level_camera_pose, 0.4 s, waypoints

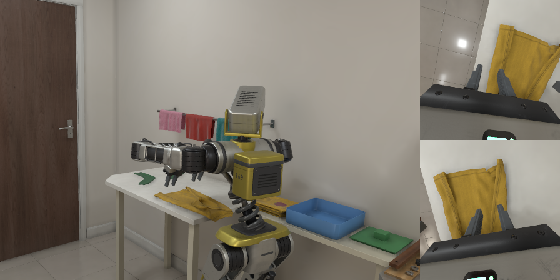R -54 539 2008, -26 93 25, 70 0 71, 34. L -186 537 1874, -27 93 26, 70 0 71, 34. Base. Camera 649, 1 16 99, 100 -4 0
R487635752474593525570500571034 L454634718473593526570500571034 B500500500

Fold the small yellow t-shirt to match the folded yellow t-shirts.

B511500502
